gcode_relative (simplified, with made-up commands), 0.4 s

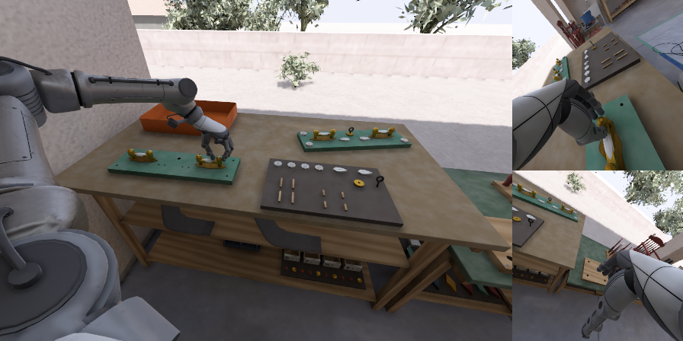R 501 -451 255, 0 0 -100, 100 0 0, 104, tips 9 -10 133, 25 112 135, 7 113 135, -11 113 131. L 582 453 67, -1 1 -100, -52 85 1, 22, tips 15 -30 134, 25 -69 135, 7 -69 135, -11 -45 64. Base. Head 29 39. Camera 128 43 481, 68 38 -63, 49 -87 0

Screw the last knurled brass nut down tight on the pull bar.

T2 G91 G1 X-0.7 Y0.5 Z0.0 A0.2 B0.1 C33.2 S21.9
T2 M100 (ring) 0.0 1.2 3.0
